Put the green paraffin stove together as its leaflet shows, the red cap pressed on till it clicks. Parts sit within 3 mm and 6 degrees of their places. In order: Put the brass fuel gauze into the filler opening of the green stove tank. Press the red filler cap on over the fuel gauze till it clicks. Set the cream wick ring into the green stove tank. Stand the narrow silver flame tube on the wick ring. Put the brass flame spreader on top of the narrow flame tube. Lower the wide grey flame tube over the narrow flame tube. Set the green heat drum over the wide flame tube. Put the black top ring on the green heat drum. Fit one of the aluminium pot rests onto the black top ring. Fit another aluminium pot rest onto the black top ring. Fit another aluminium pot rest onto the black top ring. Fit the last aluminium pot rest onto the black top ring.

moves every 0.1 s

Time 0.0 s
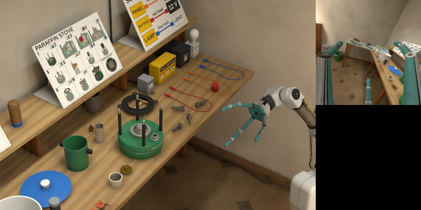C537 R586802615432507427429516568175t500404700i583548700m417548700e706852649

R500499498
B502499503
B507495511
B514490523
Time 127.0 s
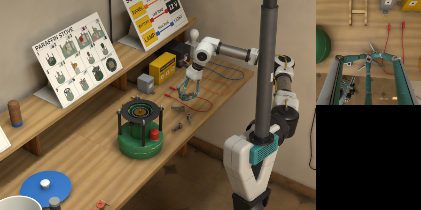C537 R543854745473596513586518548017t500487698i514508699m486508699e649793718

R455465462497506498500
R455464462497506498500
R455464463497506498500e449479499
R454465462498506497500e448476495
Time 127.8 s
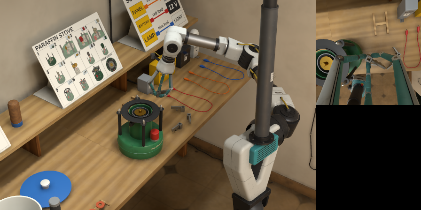C537 R511831719481598510593515533017t500487698i514508699m486508699e612778715

R452472459498506498500i485496495
R452476458498506498500
R451481457499506498500m516497495
R450486457499506498500
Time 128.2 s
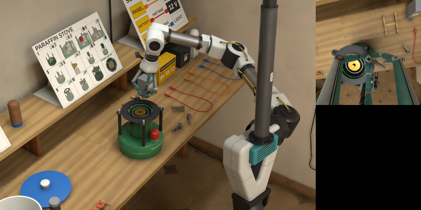C537 R494823705485598508596513526017t500487698i514509699m486508699e592772707

R449489456499506498500t500504499
R450493457499505499500
R454496459499504499500
R462500466t500503499
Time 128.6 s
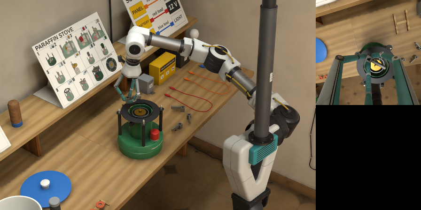C537 R477820690488599508597511520017t500487698i514509699m486508699e572769693

R471502473500502500500
R483505484
R493505493
R499504498i484496495
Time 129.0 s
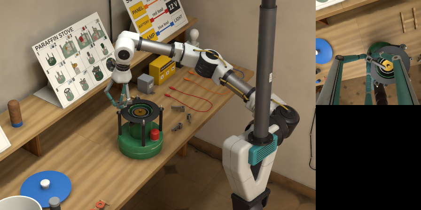C537 R469822683488599508598510518017t500487698i514509699m486508699e565770686

hold
hold
hold
R501499498499501500500
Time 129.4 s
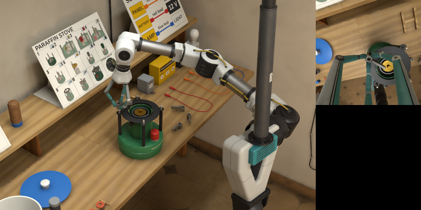C537 R469822683488599508598511518017t500487698i514509699m486508699e565770686

R501500498499502499500
R501502498499502499500t500502500
R501505498
R501508498
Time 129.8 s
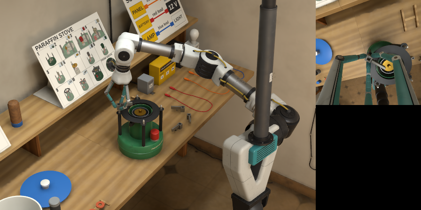C537 R470824683489599507598510516018t500487699i514509699m486508699e565771686

R501510499t500503499
R500512499
R500512498
R500508498
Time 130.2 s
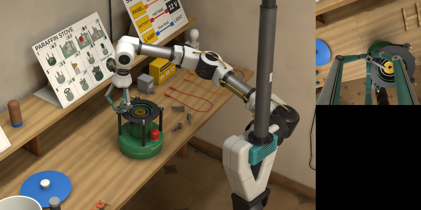C537 R470828683489599507598510516018t500487699i514509699m486508699e565773687

hold
Ri484496494
hold
hold
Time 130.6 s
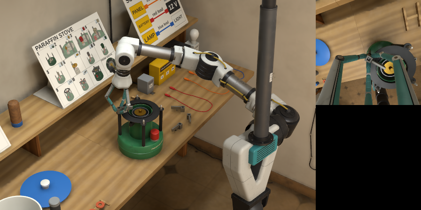C537 R470829683489599507598510516020t500486699i515509699m485508699e565774688

Rt500501500i492498498m508498498
Rt500499500i500500501m501500500
Ri501501500m499501500
Rt500498500i501501500m499501500
Rt500498500i501501500m499501500
Rt500497500i502502500m498502500
Rt500493500i505503500m495503500
Rt500493500
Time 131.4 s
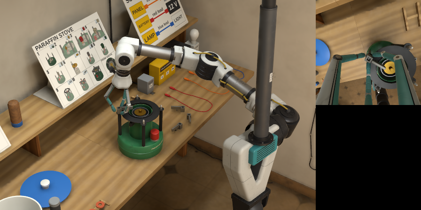C537 R470829683489599507598510516031t500480699i520512699m481511699e565774688

Ri502501500
hold
R500494499t500499501
R500484499
R506475503
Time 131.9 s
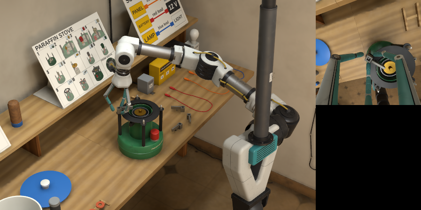C537 R470827683489599507598510516035t500476700i521512699m479512699e565773687

R518471512
R531475524500499500500
R541483535500497500500
R546494540500494499500
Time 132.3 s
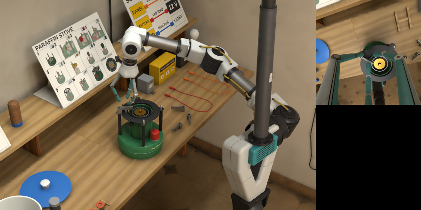C537 R478819690489599507598510517035t500476700i521512699m479512699e573769693

R547504542500491498500
R546514542500488497500
R544522541500486496500
R542528540500485496500
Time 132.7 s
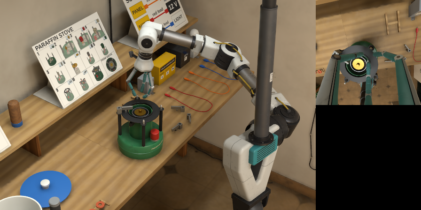C537 R495822706490599505595508530035t500476700i521512699m479512699e589772705

R541531539500484496500
R540533538500483497500
R539535537500482497500
R538536536500482497500
